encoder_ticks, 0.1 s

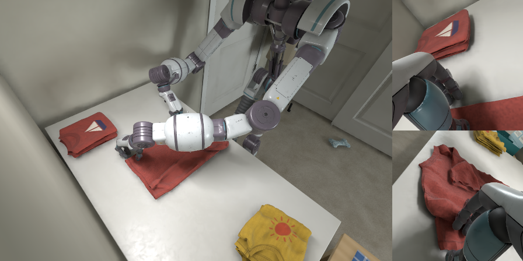R joints 32 29 -17 110 63 -90 -49, 561 -154 30, -1 -2 -100, 15 99 -2, 39, tips 21 28 153, 30 88 155, 6 87 154. L joints 80 11 -66 53 78 -55 -37, 864 -84 26, 0 1 -100, -39 92 1, 38, tips 21 -29 153, 30 -87 154, 6 -87 155. Torso joints 509. Base. Camera 1062 527 841, -48 -49 -73, -75 66 5
2416,2378,1856,3305,2763,1027,1488,39,21,28,153,30,88,155,6,87,154,2958,2172,1293,2649,2938,1422,1627,38,21,-29,153,30,-87,154,6,-87,155,509,0,0,2048

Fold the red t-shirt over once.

2413,2378,1853,3297,2762,1033,1479,38,21,29,153,30,88,154,6,88,154,2954,2170,1294,2645,2937,1426,1622,38,22,-28,154,30,-87,154,6,-87,155,509,0,0,2048
